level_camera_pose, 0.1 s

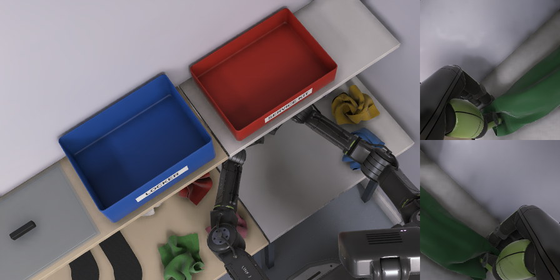R 33 1902 855, -3 100 7, -65 -7 75, 0, tips 15 42 123, 20 57 127, 3 50 124, -13 50 122, -28 52 109. L -135 1902 743, -5 100 6, 43 8 -90, 0, tips 16 -41 125, 20 -57 127, 4 -53 126, -13 -50 122, -28 -52 110. Base. Camera 1932, -9 92 37, 100 10 0
R508975464497600507435493575000t500500500i500500500m500500500r500500500l500500500 L466975436495600506543508410000t500500500i500500500m500500500r500500500l500500500 B500500500

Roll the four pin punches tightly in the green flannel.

R508975464497600507435493575016t500488502i501510500m500514501r500514501l500511500 L466976436495600506543508410017t499512499i501490499m500490499r501491500l500485500
